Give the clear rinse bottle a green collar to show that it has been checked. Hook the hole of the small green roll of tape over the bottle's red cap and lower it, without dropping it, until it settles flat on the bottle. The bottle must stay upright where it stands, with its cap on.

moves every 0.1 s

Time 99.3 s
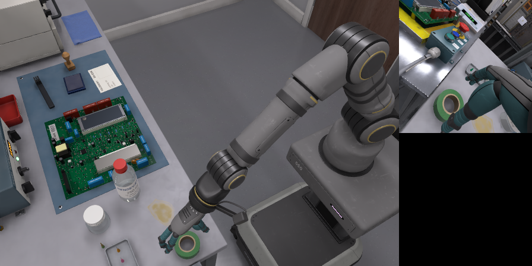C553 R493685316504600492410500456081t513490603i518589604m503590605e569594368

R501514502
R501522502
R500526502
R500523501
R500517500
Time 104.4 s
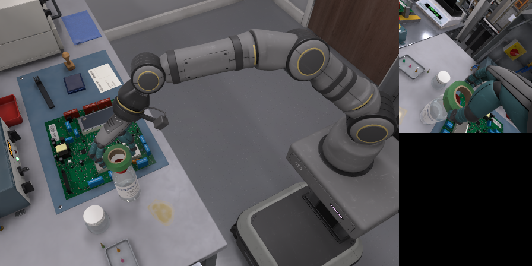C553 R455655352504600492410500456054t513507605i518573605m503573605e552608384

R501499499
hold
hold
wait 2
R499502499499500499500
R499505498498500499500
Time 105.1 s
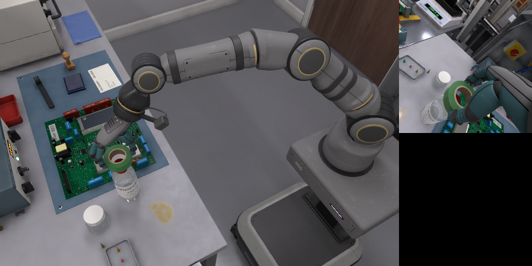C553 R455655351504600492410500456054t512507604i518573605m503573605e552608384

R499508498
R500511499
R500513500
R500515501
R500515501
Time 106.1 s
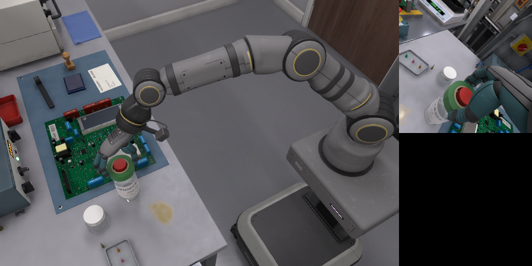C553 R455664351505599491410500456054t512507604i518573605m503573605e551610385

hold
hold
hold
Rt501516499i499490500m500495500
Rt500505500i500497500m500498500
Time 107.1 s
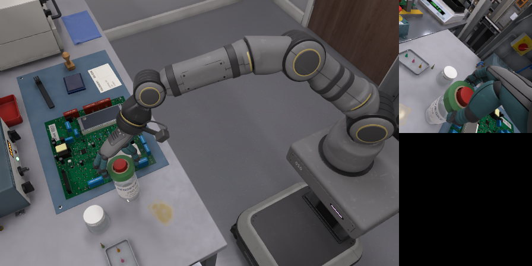C553 R455665351505599491410500456059t512504604i518576605m503576605e551610385

Rt500489500i500510500m500510500
Rt501487499i500512499m500512500
hold
hold
hold
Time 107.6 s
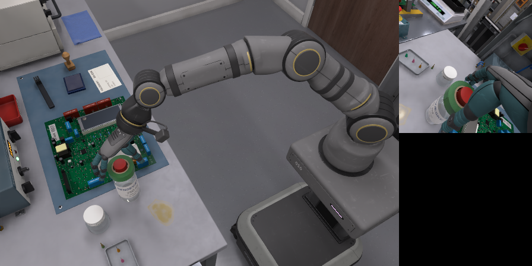C553 R455665351505599491410500456081t513490603i518589604m503589605e551610385

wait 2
R500499500
R499494501
R499486501
R500473502
R503461504
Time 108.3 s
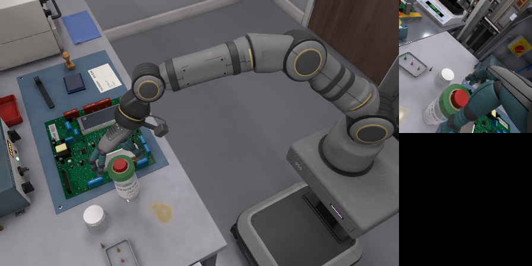C553 R455659351505599491410500456081t513489603i518589604m503589605e551609385

R513454506
R523455507
R526465506
R522478504
R513489502
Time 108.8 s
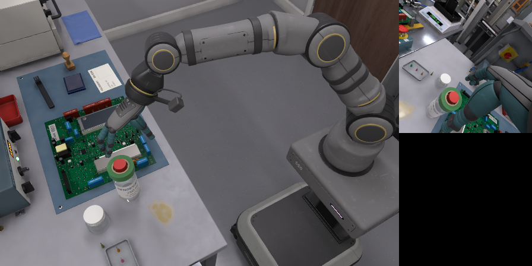C553 R463644354504599491410500456081t513489603i518589604m503589605e560600385

hold
hold
hold
hold
hold
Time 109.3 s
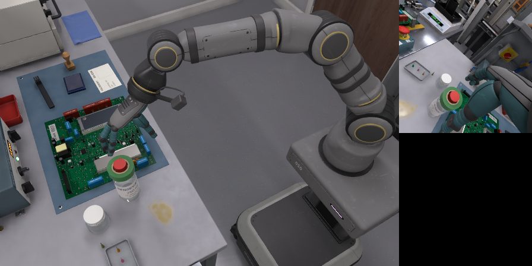C553 R464643354505599491410500456081t513489603i518589604m503589605e561599386

hold
hold
hold
hold
hold
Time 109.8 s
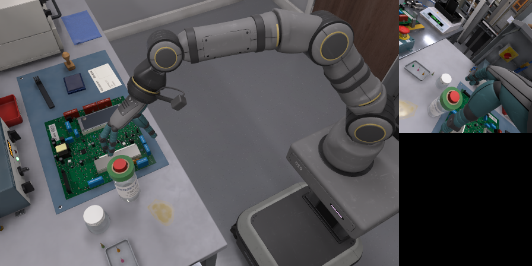C553 R464643354505599491410500456081t513489603i518589604m503589605e561599386

hold
hold
hold
hold
hold
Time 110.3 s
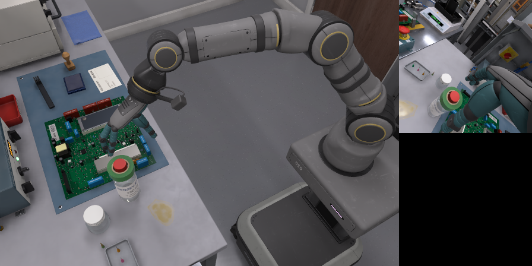C553 R464643354505599491410500456081t513489603i518589604m503589605e561599386

done
